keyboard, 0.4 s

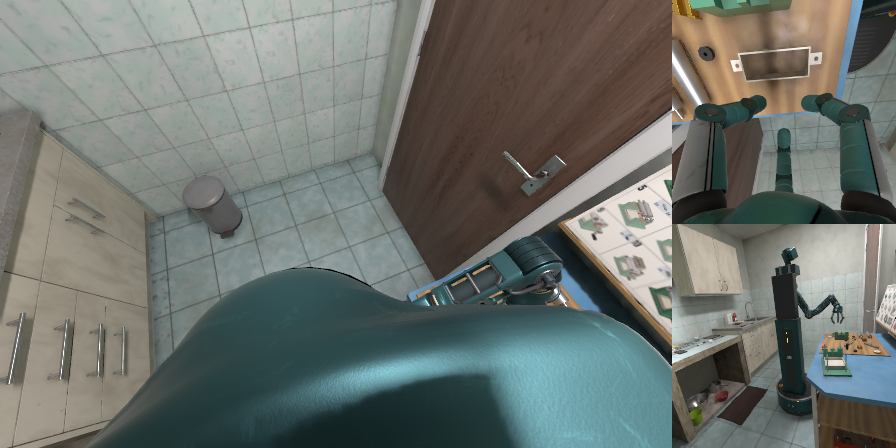R 397 632 131, -2 100 1, -97 -2 23, 48, tips 0 -32 152, 28 16 152, -28 16 152. Base. Camera 781, 0 88 47, 100 0 0

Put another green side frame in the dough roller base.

> d20 f6 s26 e13
